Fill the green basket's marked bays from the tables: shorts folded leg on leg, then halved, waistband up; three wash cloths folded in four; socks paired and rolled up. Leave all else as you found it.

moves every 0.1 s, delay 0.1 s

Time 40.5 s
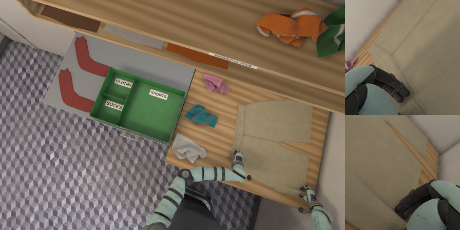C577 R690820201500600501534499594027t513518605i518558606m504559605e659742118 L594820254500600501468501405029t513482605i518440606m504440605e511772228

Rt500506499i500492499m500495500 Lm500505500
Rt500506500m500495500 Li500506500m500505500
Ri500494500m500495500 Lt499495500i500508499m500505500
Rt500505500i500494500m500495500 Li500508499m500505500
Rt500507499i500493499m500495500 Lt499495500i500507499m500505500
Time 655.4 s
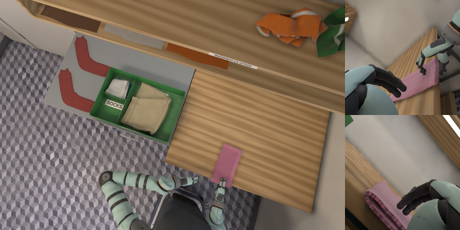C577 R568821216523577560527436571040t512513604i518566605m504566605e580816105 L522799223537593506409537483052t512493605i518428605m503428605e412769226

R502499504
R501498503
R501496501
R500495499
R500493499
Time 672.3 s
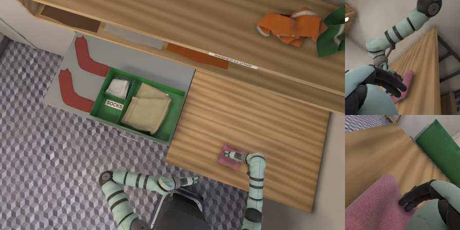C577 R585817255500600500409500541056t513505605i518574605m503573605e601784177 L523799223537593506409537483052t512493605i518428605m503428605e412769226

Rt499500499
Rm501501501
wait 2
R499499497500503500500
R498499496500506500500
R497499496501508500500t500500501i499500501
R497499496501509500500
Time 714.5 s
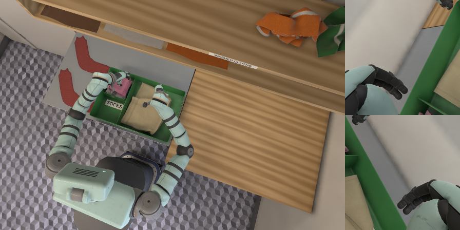C577 R475774344500600500500500600043t513511604i517567605m504568605e511761261 L424774363500600500433500426043t512489605i518433605m504432605e361774313

B498552502
L499498499 B498557503
B498562503
B498565503
B498567503
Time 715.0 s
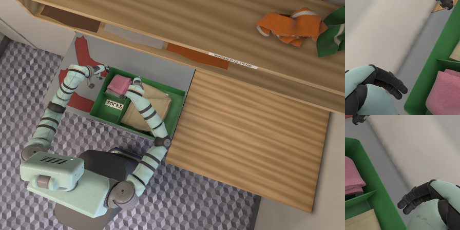C577 R444774355500600500499500600043t513511604i517567605m504568605e482761272 L393774374500600500434500425043t512489605i518433605m504432605e332773323

B498568503
B498567503
B498566504
B498563503
B499559503
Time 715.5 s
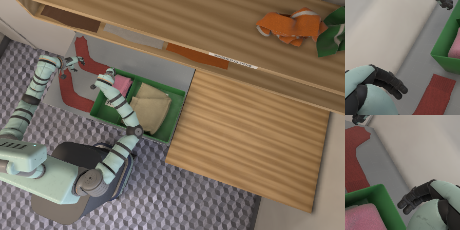C577 R406774368500600500497500600043t513511604i517567605m504568605e446761286 L356774387500600500435500424043t512489605i518433605m504432605e295773335

B499554503
B499548502
B499542502
B499534502
B499525501
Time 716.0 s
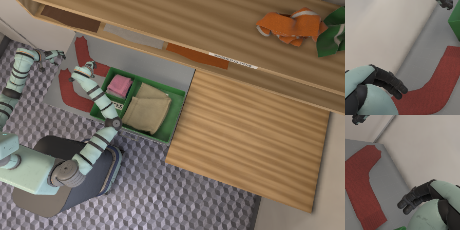C577 R381774378500600500497500600043t513511604i517567605m504568605e418761297 L330774395500600500435500424043t512489605i518433605m504432605e267773344

B499517500
B499508500
hold
hold
hold
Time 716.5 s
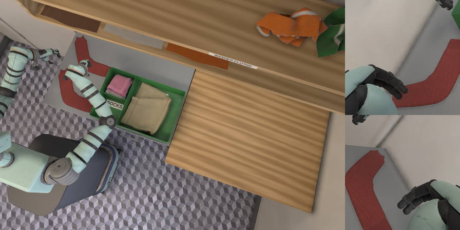C577 R373774380500600500496500600043t513511604i517567605m504568605e410761299 L323774397500600500435500424043t512489605i518433605m504432605e259773346

hold
R500502505500502500500 L503505504
R502505511500504500500 L508511508500501500500
R503507513500504500500 L511514509
R504509513500504500500 L512514509
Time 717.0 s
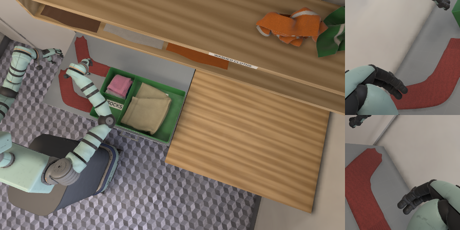C577 R374776383500600499500501600043t513511604i517567605m504568605e409761300 L325778400500600500435500424043t512489605i518433605m504432605e261774346

R504510513501505500500 L512515510
R503510513501505499500 L511516510501501500500
R503512512501505499500 L511517509
R504514512501506500500 L511517509500501499500
R504515511500506500500 L511517508
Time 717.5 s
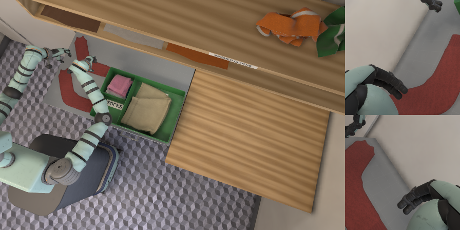C577 R376782391500600499508500600043t513511604i517567605m504568605e404761303 L331786406500600500434500425043t512489605i518433605m504432605e266775345

R504515509500505500500 L510517508501501500500
R503516508501505500500 L509517507
R503517507501505500500 L509517506500501500500
R503518505501504500500 L509517505
R504519504501503500500 L509516505
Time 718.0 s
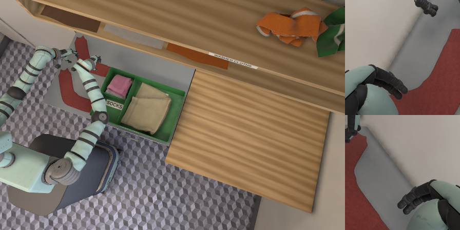C577 R378793397500600500519500598043t513511604i517567605m504568605e399762305 L337798411500600499432499426043t512489605i518433605m504432605e271775344

R505521504500502500500 L508516505501501500500
R505522503500502500500 L508515504
R504522502 L507515503
R504522501501501500500 L506515503
R503521500500502500500 L504515501
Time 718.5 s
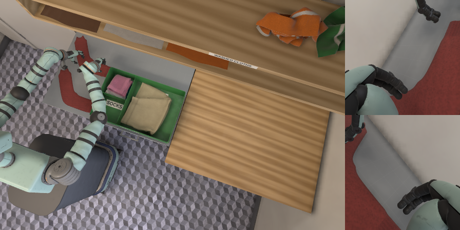C577 R381806400500600500523500597043t513511604i517567605m504568605e396766305 L342808414500600500432500427043t512489605i518433605m504432605e277774344

R502520499 L502515500500501499500
R501518499 L500516499
R500516498 L500515498
R499508498 L500508498
R500501498
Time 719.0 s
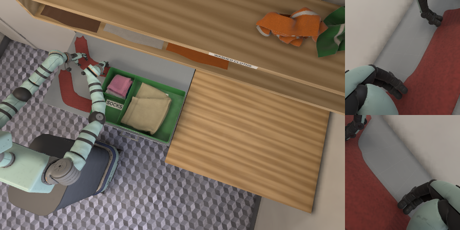C577 R382817400500600499525501597043t513511604i517567605m504568605e392769305 L343817415501600500431500428043t512489605i518433605m504432605e279776342

hold
hold
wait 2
R500497497
hold
hold
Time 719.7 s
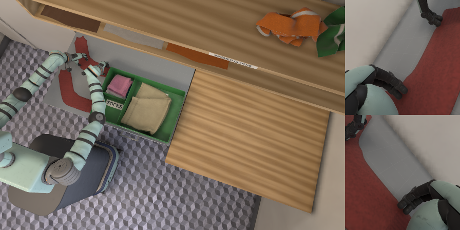C577 R382818400500600499525501597043t513511604i517567605m504568605e392769304 L343818415501600500431500428043t512489605i518433605m504432605e279776342

hold
R500499498 L500499498
R500501498 L500500498
R500501498 L500501498
R500501497 L499501498
R500501497 L499501498
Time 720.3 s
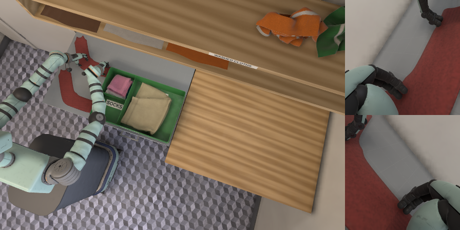C577 R382818400500600499525501597043t513511604i517567605m504568605e392769304 L343818415501600500431500428043t512489605i518433605m504432605e279776342

R500500498 L499500498
hold
hold
R499499498 L499499498
R500500498
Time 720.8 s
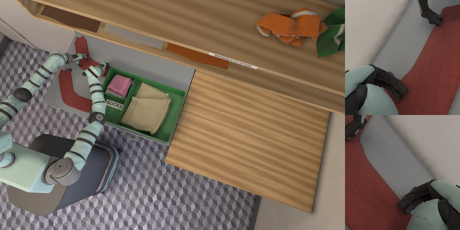C577 R382819400500600499525501597043t513511604i517567605m504568605e392770304 L343819415501600500431500428043t512489605i518433605m504432605e279776342

R500499498 L500499498
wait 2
Rt500503500i500497500m500497500 Lt501496500i500503500m500503500
Rt500505500i500495500m500495500 Lt501494500i500505500m500505500
Lt501494500
Rt500504500i500495500m500495500 Lt500495499i500505500m500505500
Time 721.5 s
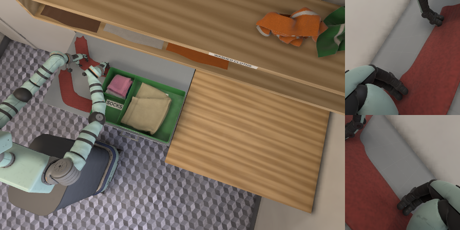C577 R382820400500600500525500597037t513514604i517564605m504565605e392770304 L343820415501600500431500428037t513485605i518436605m504435605e280776342

Rt500504500i500495500m500495500 Lt500494499i500505500m500505500
Rm500495500 Lm500505500
Rt500504500i500496500m500495500 Lt500496500i500504500m500505500
Rt500504500i500496500m500495500 Li500505500m500505500
Rt500504500i500496500m500495500 Lt500497500m500505500
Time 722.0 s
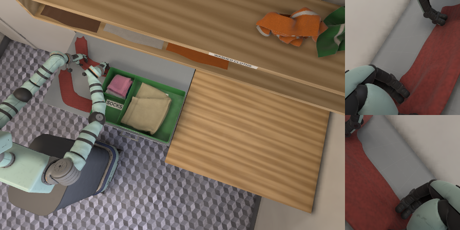C577 R382820400500600500525500597027t513519604i517559605m504558605e392770304 L343820415501600500431500428026t513479604i518442605m504441605e280776342

Rt500504500i500495500m500495500 Lt500496500i500505500m500506500
Rt500504500i500495500m500495500 Lt500496500i500505500m500506500
Rt500504500i500495500m500495500 Lt500496500i500505500m500506500
Rt500504500i500495500m500495500 Lt500496500i500505500m500506499
Rt500504500i500495500m500496500 Lt500496500i500505500m500506499
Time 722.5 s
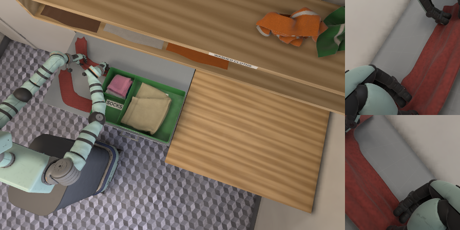C577 R382820400500600500525500597013t513525604i517551605m504550606e392770304 L343820415501600500431500428013t513475604i518449605m504449606e280776342

Rt499505500 Lt500495500
Rt499505500 Lt500495500
Rt500502500 Lt500494498i500505498m500502499
Rt501511496i500492497m500495498 Lt501484494i499512496m500506498
Rt502520492i499485494m500492496 Lt502479491i499515494m500508497
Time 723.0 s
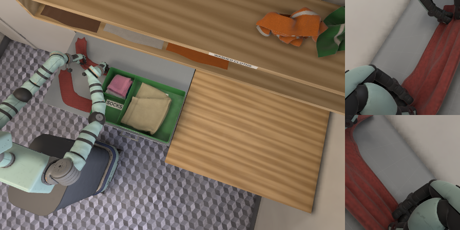C577 R382820400500600500525500597005t513529605i517547605m504547605e392770304 L343820415501600500431500428003t513469604i518454605m504453605e280776342

Rt502518492 Lt502484493i499512495m500506497
Rt502515494i500489496m500495498 Lt502487495i499510496m500504498
Rt502513495i501490496 Lt501491497i498507497m500502499
Rt501511496i500492497m500497499 Lt501494498i499506498m500501500
Rt500509497i498494498 Lt501496499i499504498
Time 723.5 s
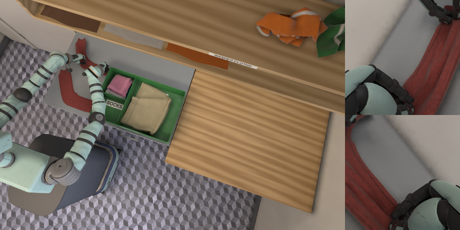C577 R382820400500600500525501597000t513532604i518544605m503543604e392770304 L343820415501600500431500428000t512466603i517456605m504456604e280776342

Rt500506498i499496499m500498500 Lt501498499i500503499
Rt500505499m500499500 Lt501499500m500500501
Rt500503499i500498499 Lt501500500i500502499
R500496498t500502500 L499496499t501500500m500499500
R500493498m500499500 L499492498t501500500i500501500
R500490498t500501500i500499500 L499490498t501500500
R500489498 L499489498t501500500
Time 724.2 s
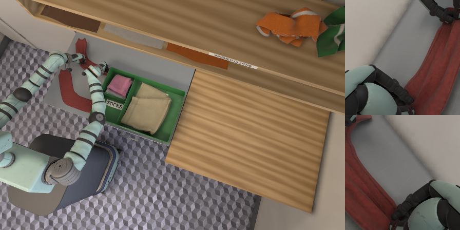C577 R382819400500600499525501597000t513532604i518543605m503543605e392769304 L343819415501600500431500428000t512467604i518456605m504456605e279776342

R500488497 L500488498
R499488498i500501500m500502500 L500488498
R500488498i500503500m500504500 L500488498t500500501
R499488498 L500488498
R499489498 L500488498
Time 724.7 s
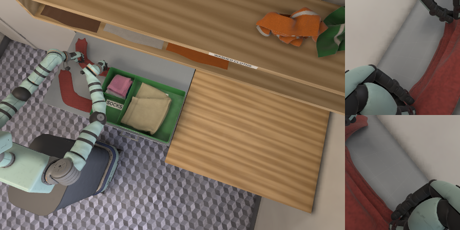C577 R382813400500600500525500597000t513532604i518545605m503545605e394768304 L343813415501600500431500428000t512468605i518456605m504455605e279775343

R500489498 L499489498
R500489498 L499489498m500501501
R500489498 L499490499
R500492498 L500493499t500499499i500502500m500501500
L500496498m500501500
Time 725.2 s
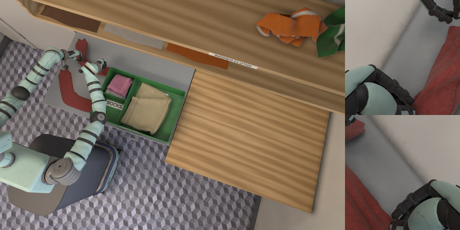C577 R382808400500600500525500597001t513532604i518546605m503547605e395767305 L343808415501600500431500428000t512468605i518456605m504456606e278774344

hold
Lt500498500
hold
Rt500497500i500503500m500503500
R500500498t500491500i500509500m500508500 Li500502499m500501499
R499502498t500486500i500514500m500513500
R499503498t500483500i500517500m500516500 Lt501498499
